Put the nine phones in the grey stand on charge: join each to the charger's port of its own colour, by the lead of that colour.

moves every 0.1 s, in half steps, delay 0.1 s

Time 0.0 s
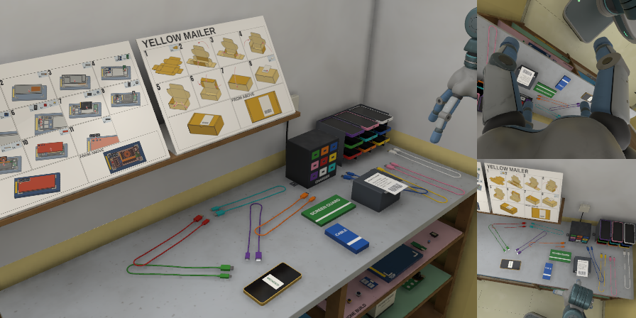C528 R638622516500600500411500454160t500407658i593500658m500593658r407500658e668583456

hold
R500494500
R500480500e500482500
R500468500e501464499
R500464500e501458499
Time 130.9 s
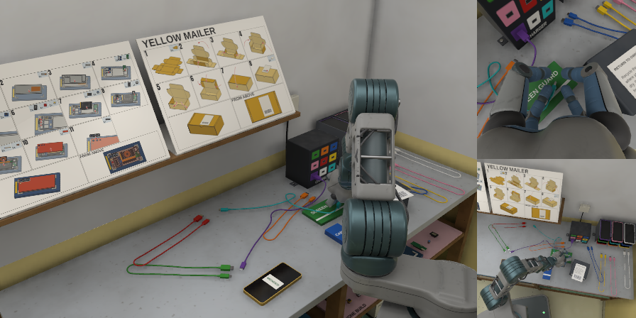C528 R580700566508572569565549441033t500474658i525500657m500526657r475500657e570591484

R473496449
R476498455
R483500469
R490498482
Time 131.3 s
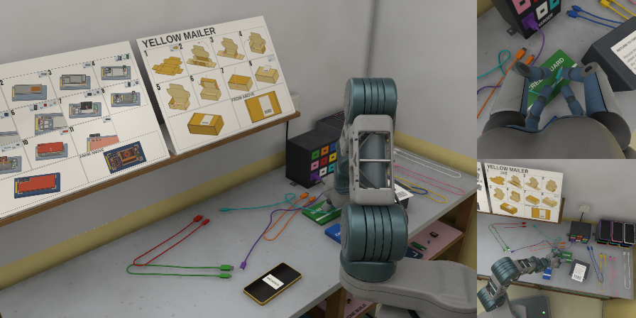C528 R574698556508572569565549441033t500474658i525500657m500526657r474500657e566588477

hold
hold
hold
R500500500
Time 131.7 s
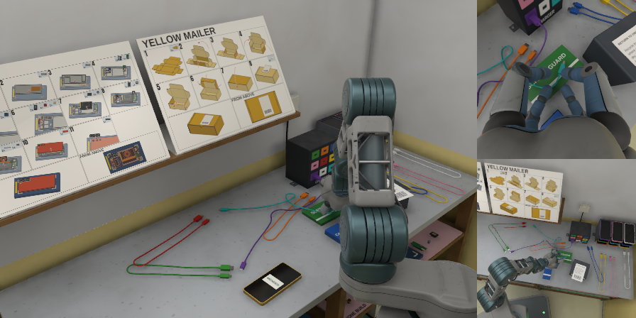C528 R573698554508572569565549441033t500474658i525500657m500526657r474500657e565587476

R500500503
R504500520501506501500
R507500542501514501500
R510500553499518501500
R510502553499516501500
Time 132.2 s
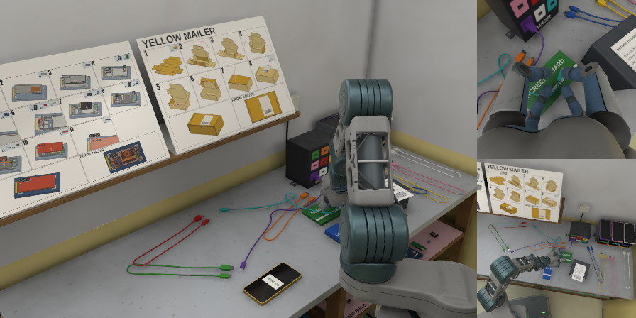C528 R574698560512572568560549437033t500474658i525500657m500526657r474500657e565589478

R506508537500512500500
R499516520
R491512508
R487504506
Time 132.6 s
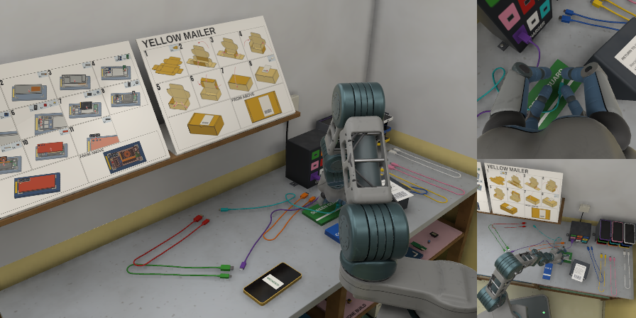C528 R575701566517572567556549433033t500474658i525500657m500526657r474500657e563593484

R484502506
R484502506
R484504506
R486504505
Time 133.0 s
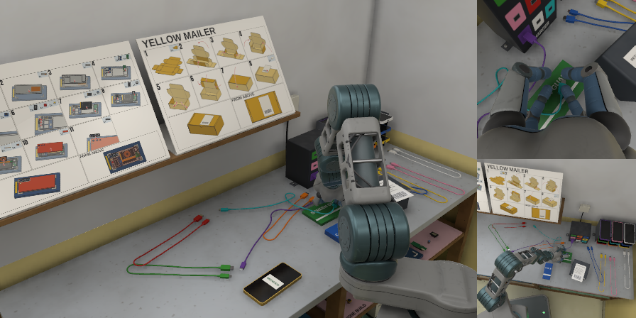C528 R572701568517572567556549433033t500474658i525500657m500526657r474500657e561594484

R491494502
R496484496m500500501
R500484470
R502490448
